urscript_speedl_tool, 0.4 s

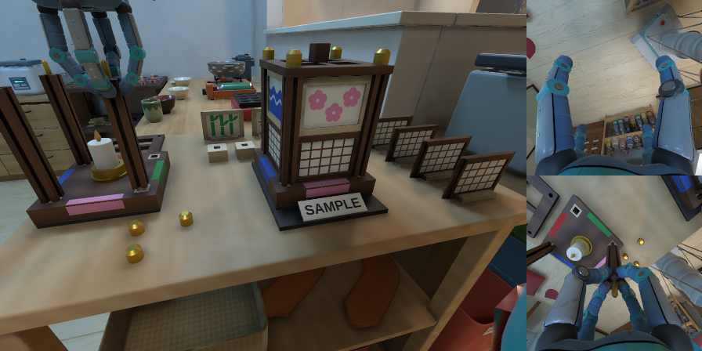R -182 47 298, 2 100 -1, 23 -1 -97, 11, tips 0 -12 121, 12 0 123, 0 12 122, -13 0 122. L -458 -106 -142, 0 100 0, 76 0 65, 126, tips 0 73 123, 73 0 123, 0 -73 123, -73 0 123. Base. Head -41 30. Camera 227, 0 50 87, 100 0 0

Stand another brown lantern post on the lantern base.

speedl(in_tool([-0.001, 0.000, 0.023, 0.00, 0.00, 0.00]), a=5) # right
rq_move(255) # right
set_thumb([0.000, 0.000, 0.000]) # right
set_index([0.000, 0.000, 0.000]) # right
set_middle([0.000, 0.000, 0.000]) # right
set_ring([0.000, 0.000, 0.000]) # right
speedl(in_tool([0.000, 0.000, 0.000, 0.00, 0.00, 0.00]), a=5) # left
rq_move(0) # left
set_thumb([0.000, 0.000, 0.000]) # left
set_index([0.000, 0.000, 0.000]) # left
set_middle([0.000, 0.000, 0.000]) # left
set_ring([0.000, 0.000, 0.000]) # left
set_base([0.000, 0.000, 0.000])
set_head([0.00, 0.00])
